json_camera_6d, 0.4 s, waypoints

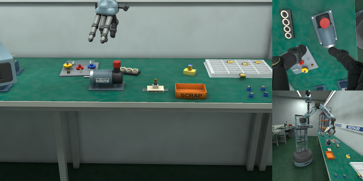R -130 -264 1629, 0 91 42, -38 38 -84, 51, tips 0 -39 176, 30 123 158, 0 36 178, -30 123 158. Base. Camera 681, -1 -91 -41
{"arm": {"position": [-0.130, -0.264, 1.629], "rotation": [0.924, 0.162, -0.347, -0.383, 0.384, -0.840], "gripper": 0.051, "thumb": [0.000, -0.039, 0.176], "index": [0.030, 0.123, 0.158], "middle": [0.000, 0.036, 0.178], "ring": [-0.030, 0.123, 0.158]}, "base": [0.000, 0.000, 0.000]}

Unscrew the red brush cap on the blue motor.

{"arm": {"position": [-0.093, -0.157, 1.633], "rotation": [0.846, 0.226, -0.483, -0.533, 0.350, -0.770], "gripper": 0.049, "thumb": [0.000, -0.037, 0.176], "index": [0.030, 0.125, 0.157], "middle": [0.000, 0.034, 0.178], "ring": [-0.030, 0.126, 0.156]}, "base": [0.000, 0.000, 0.000]}
